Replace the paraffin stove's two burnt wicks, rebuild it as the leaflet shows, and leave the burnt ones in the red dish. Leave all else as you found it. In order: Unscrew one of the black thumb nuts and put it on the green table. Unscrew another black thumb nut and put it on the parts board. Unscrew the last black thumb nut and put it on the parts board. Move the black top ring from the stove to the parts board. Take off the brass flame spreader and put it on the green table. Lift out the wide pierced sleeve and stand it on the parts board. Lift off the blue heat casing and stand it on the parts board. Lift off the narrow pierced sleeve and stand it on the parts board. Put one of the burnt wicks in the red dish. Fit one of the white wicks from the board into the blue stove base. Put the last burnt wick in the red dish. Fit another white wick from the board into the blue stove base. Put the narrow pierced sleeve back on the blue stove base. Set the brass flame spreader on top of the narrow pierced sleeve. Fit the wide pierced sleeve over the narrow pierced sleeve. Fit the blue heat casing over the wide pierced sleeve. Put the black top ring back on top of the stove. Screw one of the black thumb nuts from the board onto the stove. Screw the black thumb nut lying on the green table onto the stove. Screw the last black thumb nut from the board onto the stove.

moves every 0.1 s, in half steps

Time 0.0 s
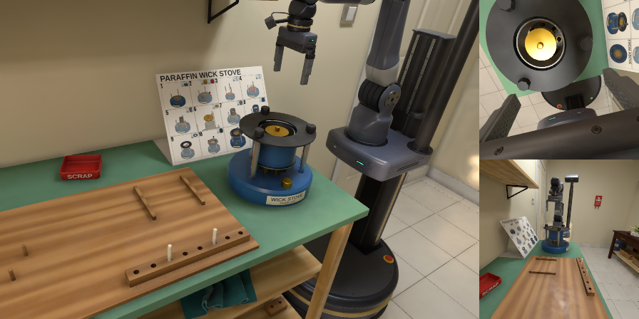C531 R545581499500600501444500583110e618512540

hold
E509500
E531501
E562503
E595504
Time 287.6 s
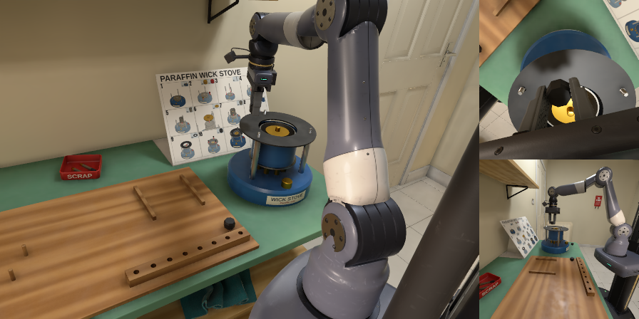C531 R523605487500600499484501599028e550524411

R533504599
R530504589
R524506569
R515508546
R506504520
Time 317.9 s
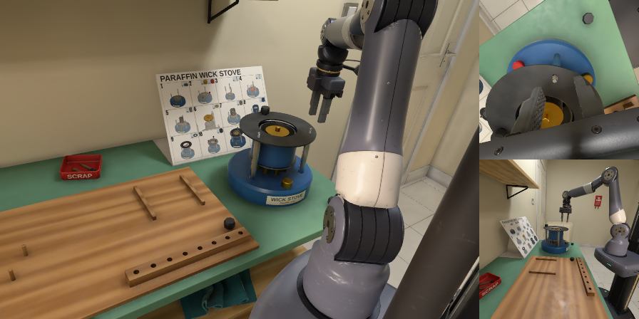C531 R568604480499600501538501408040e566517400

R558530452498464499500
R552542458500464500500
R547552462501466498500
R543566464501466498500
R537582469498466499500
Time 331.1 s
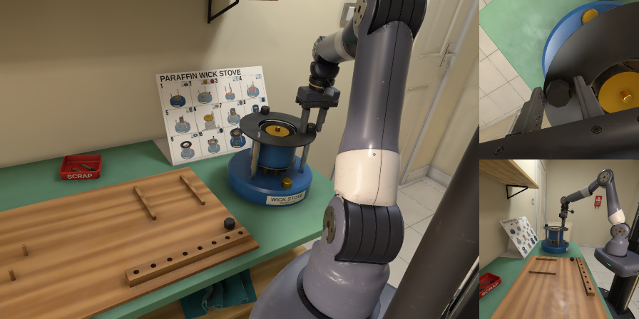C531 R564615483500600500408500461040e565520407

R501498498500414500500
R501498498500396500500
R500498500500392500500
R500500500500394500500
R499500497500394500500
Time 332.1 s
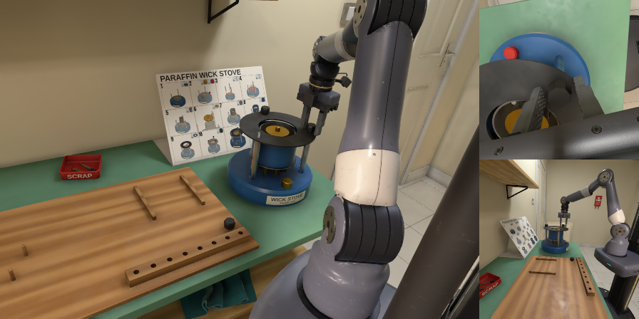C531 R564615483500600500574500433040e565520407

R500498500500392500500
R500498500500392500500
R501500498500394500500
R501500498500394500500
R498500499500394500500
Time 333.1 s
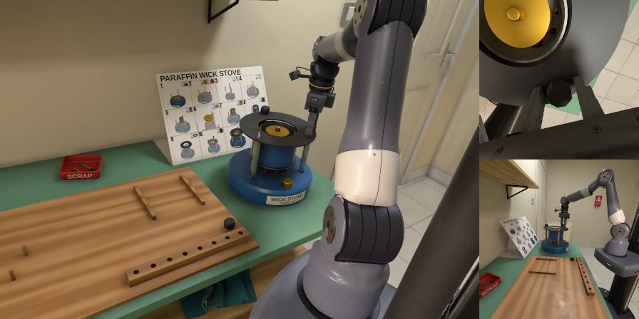C531 R564615483501600500525500597040e565520406

R500498500500394500500
R501500498500394500500
R499500497500394500500
R498500499500394500500
R500498500500396500500
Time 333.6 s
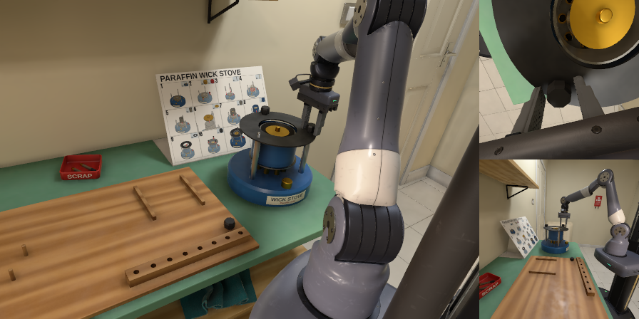C531 R564615483500600500431500573040e565520407

R501498498500420500500
R501500498502446501500
R500500500502472501500
hold
hold
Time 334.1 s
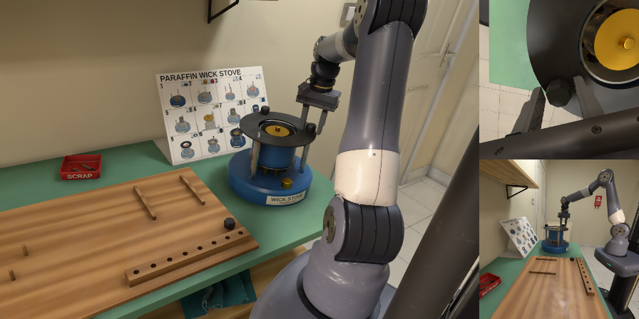C531 R564615483500600500410500544040e565520406

R499500497500500500481
hold
R500498500
hold
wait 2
R500498500500502500492
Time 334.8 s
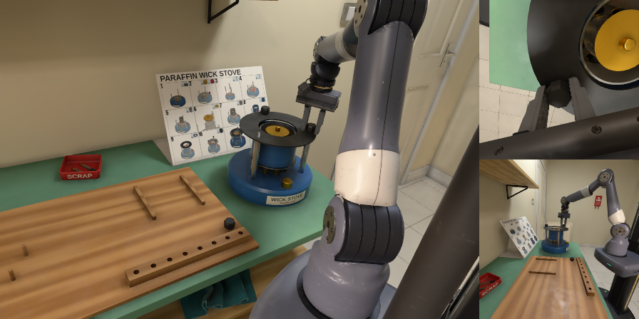C531 R564615483500600500410500544028e565520406

hold
hold
hold
hold
R500498500500544500500
R500500500500590500500
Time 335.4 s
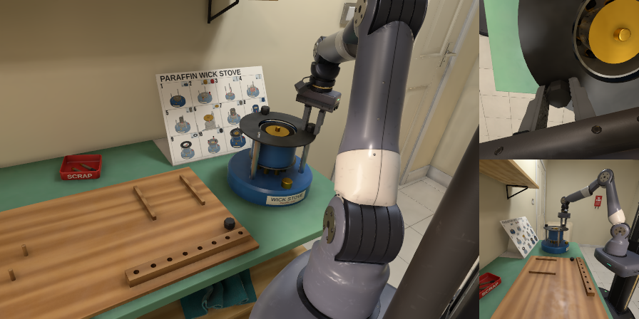C531 R564615483500600500423500564028e565520406

R500500500500608500500
R500500500500608500500
R501500498500606500500
R501500498500608500500
R501500498499608502500
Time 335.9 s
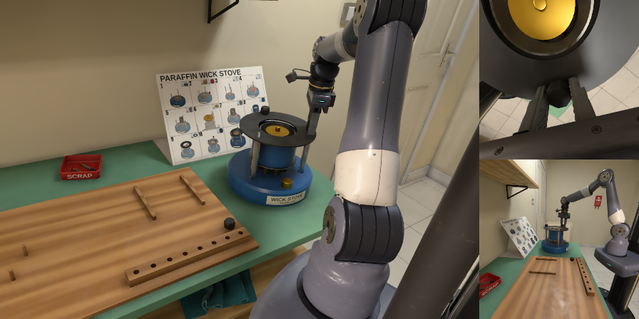C531 R564615483500600500515499599028e565520406

R501500498499606502500
R501500498500606500500
R501500498499608502500
R501500498499608502500
R501500498499608502500
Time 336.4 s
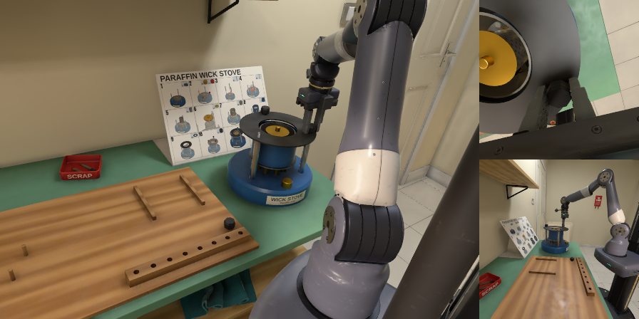C531 R564615483500600500592499538028e565520406

R499500497499606502500
R499500497499608502500
R499500497499608502500
R499500497499606502500
R499500497501606503500
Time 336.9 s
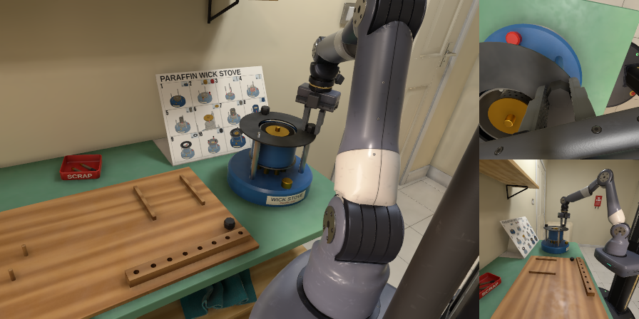C531 R565615483501600500581499442028e565520407

R499500497501608503500
R499500497501610503500
R498500499501608503500
R498500499502606501500
R498500499502608501500
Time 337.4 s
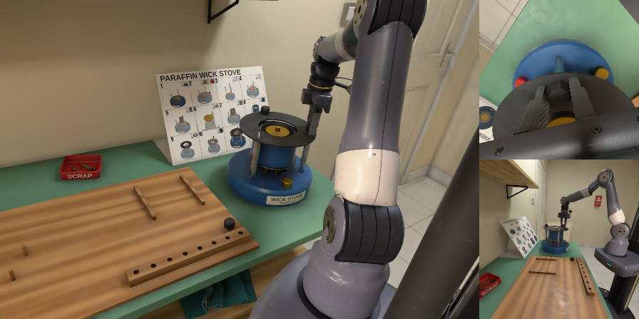C531 R565615483500600499492499400028e565520407

R498500499502608501500
R498500499500608500500
R498500499500606500500
R500500500500602500500
R500500500500580500500
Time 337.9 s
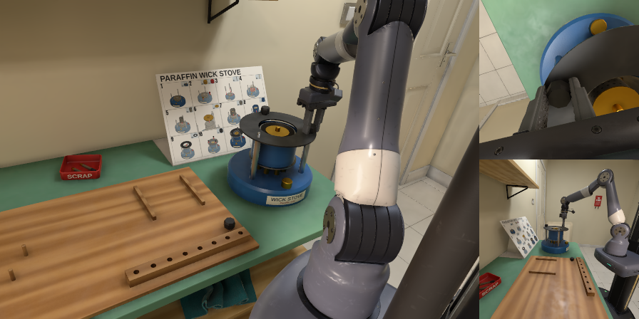C531 R564615483500600500412500452028e565520407

R500500500500554500512
R500500500500526500500
R500500500500508500500
hold
hold
hold
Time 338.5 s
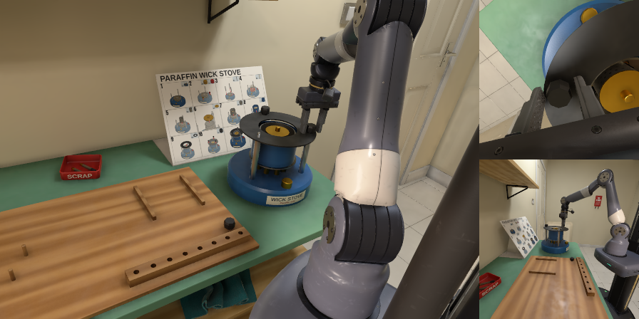C531 R564615483500600500405500468040e565520407

R499498497500454500500
R499498497500408500500
R499498497500394500500
R500498500500394500500
R500498500502392501500
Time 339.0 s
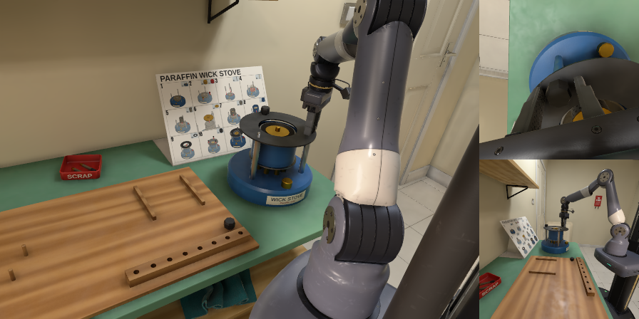C531 R564615483500600500461499408040e565520407

R500500500502392501500
R501500498501392498500
R501498498501394498500
R501498498500394500500
R501500498500392500500
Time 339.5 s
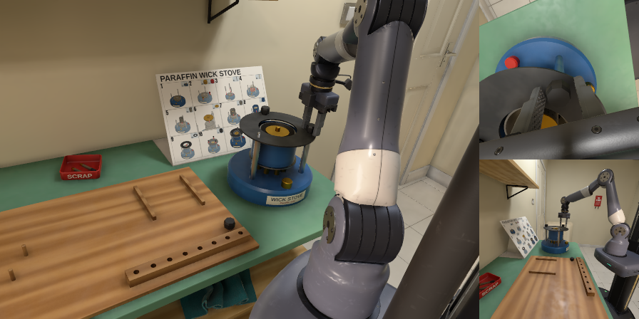C531 R564615483500600500559500419040e565520406

R500500500500392500500
R498498499500394500500
R498498499500392500500
R501500498501392498500
R501500498501392498500
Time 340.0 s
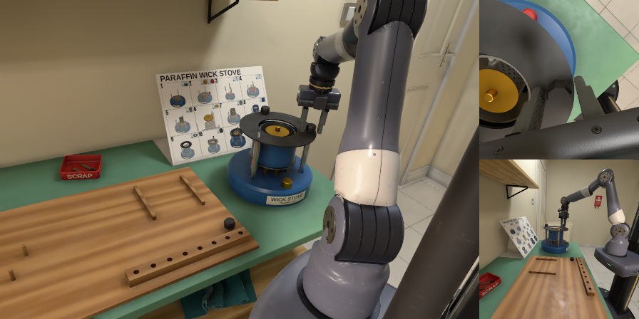C531 R564615483500600500600500509040e565520406

R500498500500392500500
R500498500500394500500
R501500498500394500500
R501500498500394500500
R500500500501392498500
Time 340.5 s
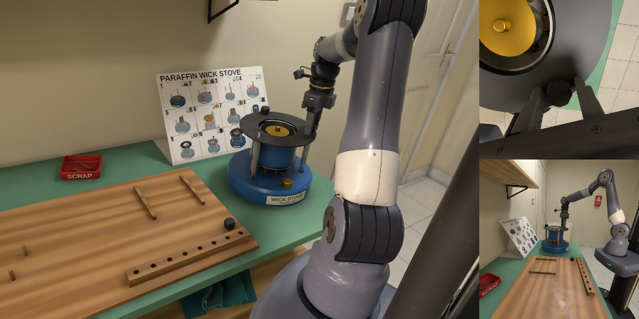C531 R565615483500600500545500589040e565520407

R498500499501392498500
R499498497500392500500
R501498498500392500500
R500498500500394500500
R500500500500394500500
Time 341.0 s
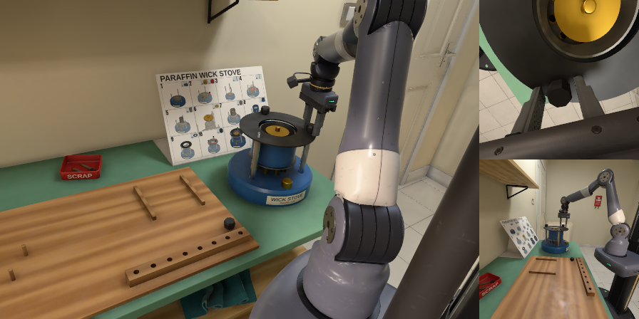C531 R564615483500600500447500585040e565520407

R500500500500398500500
R501500498501420498500
R501498498503446499500
R498498499502472501500
hold
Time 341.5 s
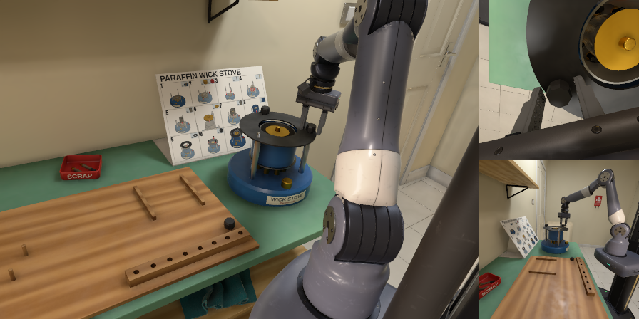C531 R564615483500600501410500544040e565520406

hold
R501500498500502500481
hold
hold
hold
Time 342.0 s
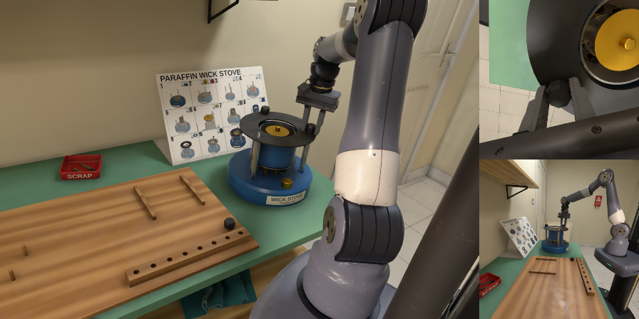C531 R564615483500600500410500545028e565520406

hold
hold
R500500500500544500492
R500500500500590500500
R500500500499606502500
R500500500499608502500
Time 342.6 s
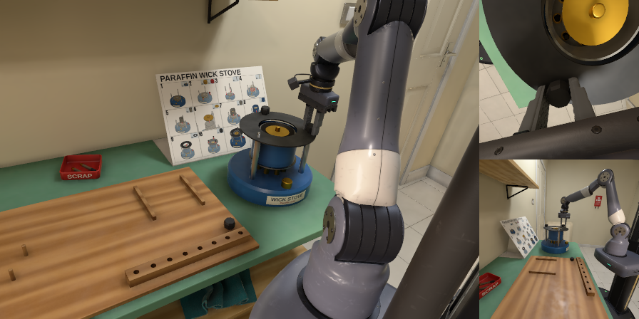C531 R564615483500600500456500590028e565520406

R501500498499606502500
R501500498500606500500
R501500498500608500500
R501500498499606502500
R501500498499606502500
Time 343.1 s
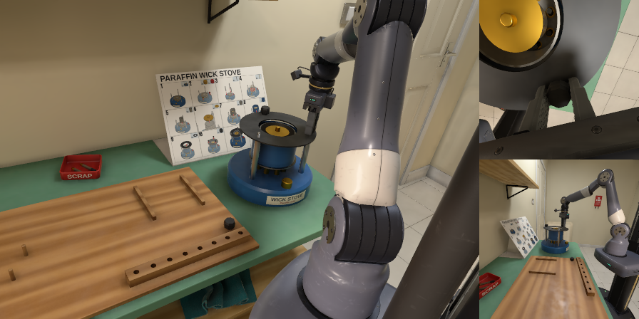C531 R564615483500600500552500585028e565520406

R501500498499608502500
R501500498499608502500
R499500497499606502500
R499500497499608502500
R499500497499608502500
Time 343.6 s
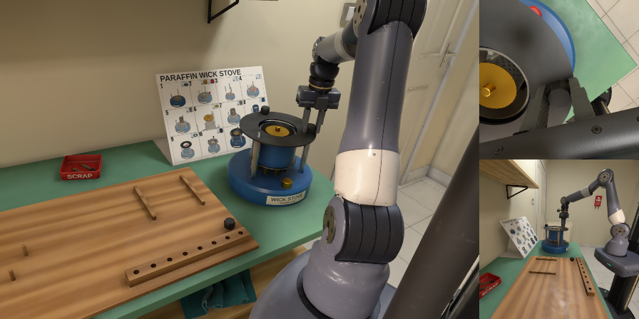C531 R564615483501600500600499499028e565520407

R499500497499608502500
R499500497501608503500
R499500497501606503500
R499500497501606503500
R499500497501608503500
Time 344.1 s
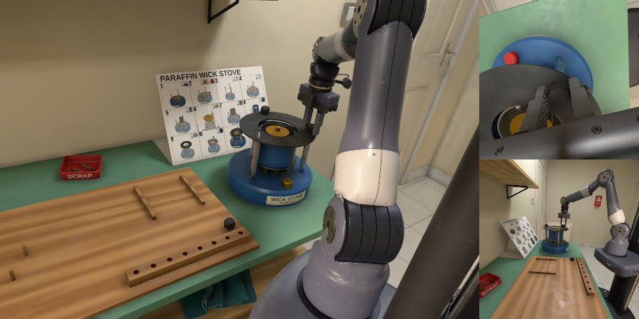C531 R565615483501600500551499414028e565520407

R498500499501608503500
R498500499502606501500
R498500499502608501500
R498500499502608501500
R498500499500608500500
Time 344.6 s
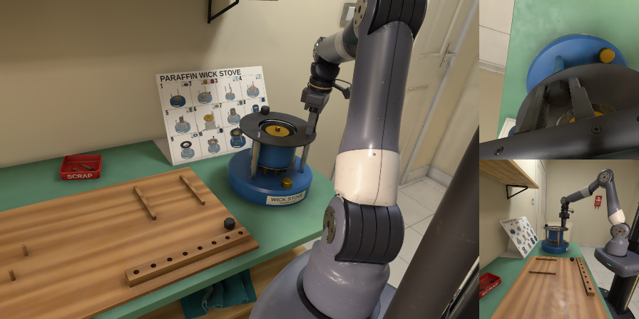C531 R565615483500600500453500412028e565520407

R498500499500606500500
R498500499500604500500
R498500499500580500500
R498500499500554500512
R500500500500526500500
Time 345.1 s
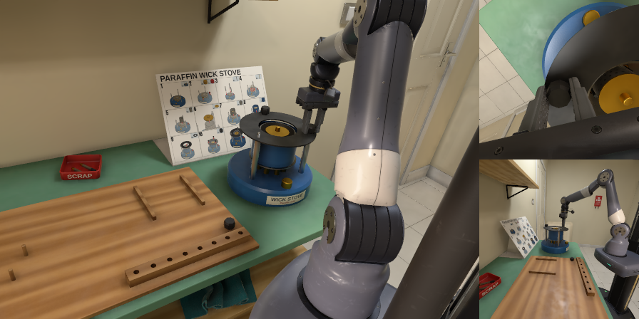C531 R564615483500600500406500467033e565520407

hold
hold
hold
hold
R498498499500458500500
R498498499502414501500
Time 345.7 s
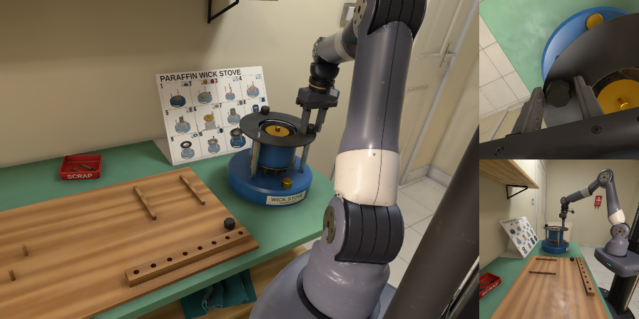C531 R564615483500600500415500448040e565520407

R501498498502400501500
R501498498500400500500
R501498498501400498500
R500500500501398498500
R498500499500398500500
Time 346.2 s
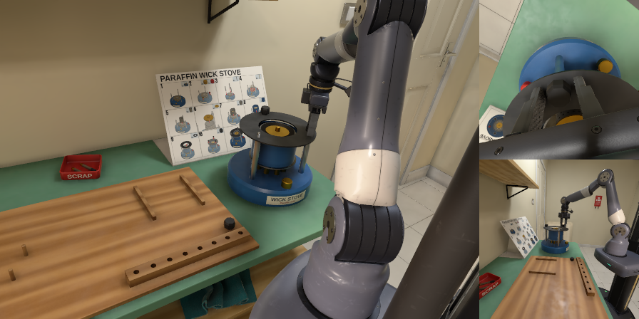C531 R564615483500600500494500400040e565520406

R498500499500400500500
R501498498500398500500
R501498498500400500500
R501500498500400500500
R501500498500400500500
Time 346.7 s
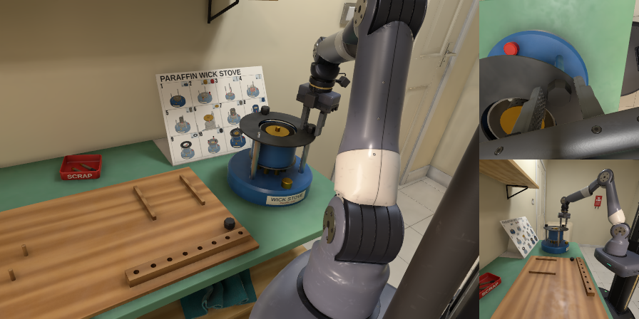C531 R564615483500600500579500439040e565520407

R500500500500400500500
R500498500501400498500
R500498500501400498500
R499500497500400500500
R501500498500400500500
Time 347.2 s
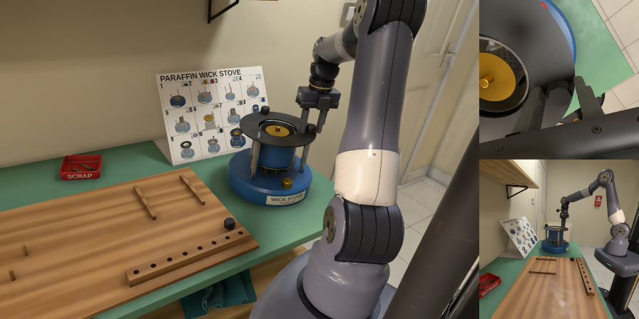C531 R564615483500600500595500530040e565520407

R501498498500400500500
R500498500500400500500
R500500500500398500500
R500500500501398498500
R499500497501400498500
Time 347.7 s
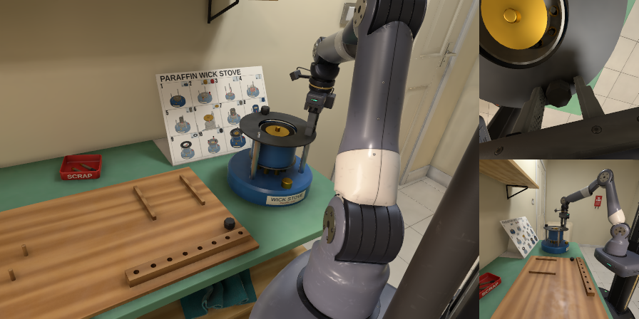C531 R564615483500600500529500596040e565520407

R499498497500402500500
R500498500500406500500
R500500500500432500500
R500500500500464500500
R501500498500486500500
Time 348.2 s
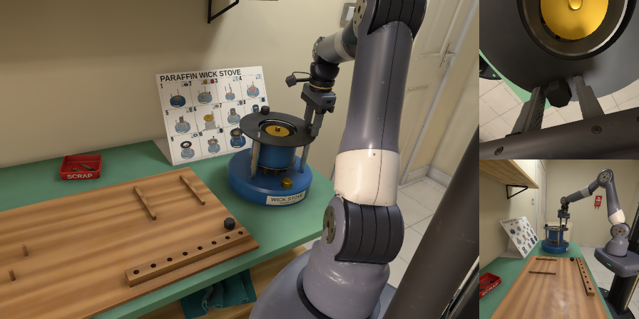C531 R564615483500600500468500595040e565520407

hold
hold
R500498500500500500481
hold
hold
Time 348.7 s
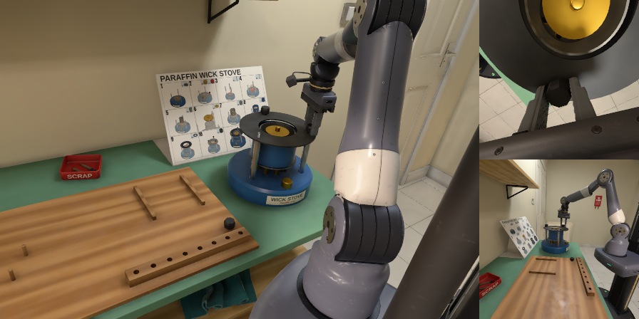C531 R564615483500600500467500595029e565520407

hold
hold
R498500499500500500492
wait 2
R499500497500542500500
R499500497500584500500
R499500497500598500500
R499500497500598500500
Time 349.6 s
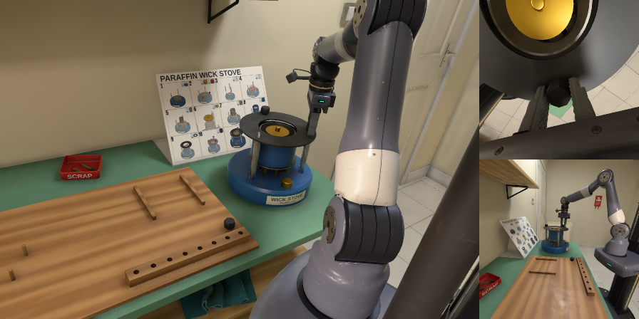C531 R564615483500600500517500599028e565520407

R498500499500598500500
R498502499500598500500
R498502499500598500500
R498502499500598500500
R499502497500600500500
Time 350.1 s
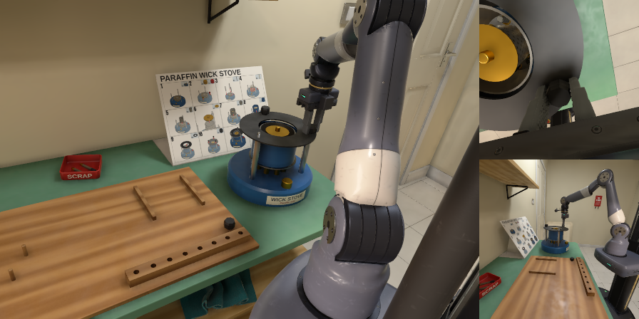C531 R564615483500600500589500545028e565520407

R499502497500598500500
R499502497500598500500
R499502497500598500500
R499502497500600500500
R499502497500598500500
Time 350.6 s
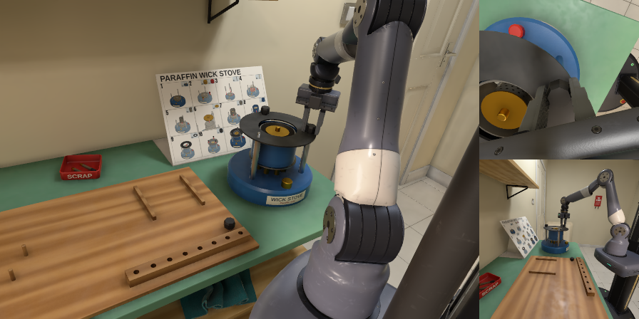C531 R564615483500600500589500454028e565520407

R499502497500598500500
R499502497500598500500
R499502497500596500500
R499502497500594500500
R499502497502572501500
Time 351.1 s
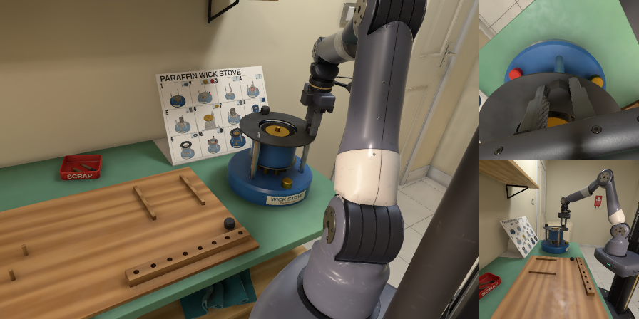C531 R564615483500600500517500401028e565520407

R499502497502548501500
R498502499500536500500
R498502499500534500500
R498502499500534500500
R499502497500534500500
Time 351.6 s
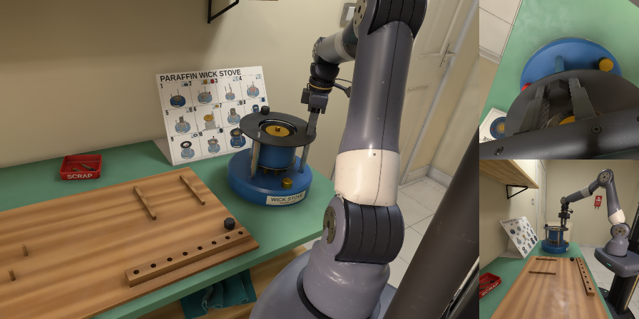C531 R564615483500600500478500402028e565520407

R499502497500534500500
R499502497500534500500
R499502497500526500500
R499502497500516500500
R498502499500512500500
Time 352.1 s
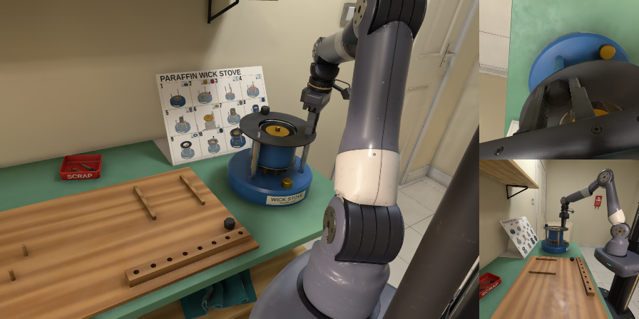C531 R564615483500600500455500411028e565520407

R500500500500498500500
hold
hold
hold
hold
R501500498500498500512
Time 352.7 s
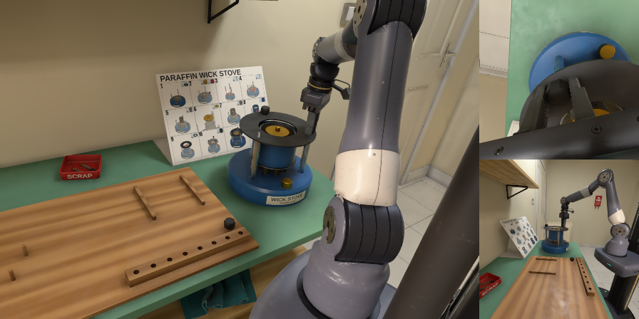C531 R564615483500600500455500411028e565520407

hold
hold
R498498499
R498494499
R500476500
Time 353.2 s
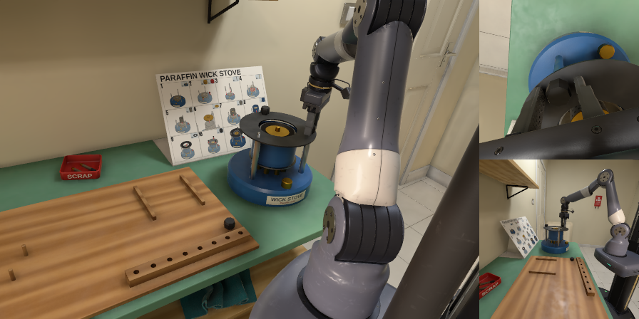C531 R564615483500600500455500411040e565520407

R496460495500498500500
R481452478500490500500
R466454461500480500500
R459468454500468500500
R459484454500456500500
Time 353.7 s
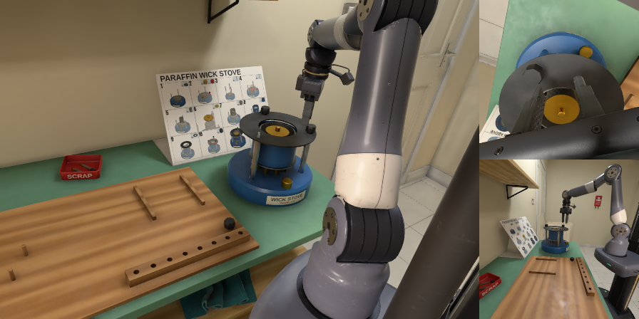C531 R557604475501600500474500404040e563516397

R459492454500446500500
R459494454500442500500
R455496451499442502500
R451496446499440502500
R446498440500438500500
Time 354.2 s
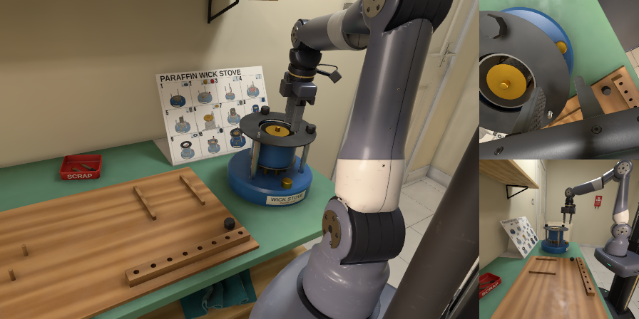C531 R544603461500600501530500404040e561513385

R444498439500440500500
R443500438499442502500
R443504438497442501500
R444510439498440499500
R446516443500440500500
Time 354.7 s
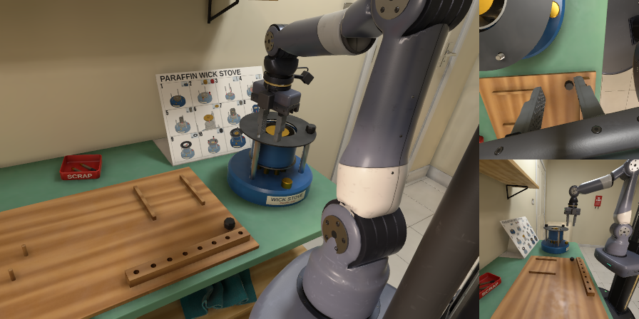C531 R528604444501600500577500436040e561511375

R452524449499440502500
R457532453499440502500
R461540457499440502500
R463548461499442502500
R465566462500444500500
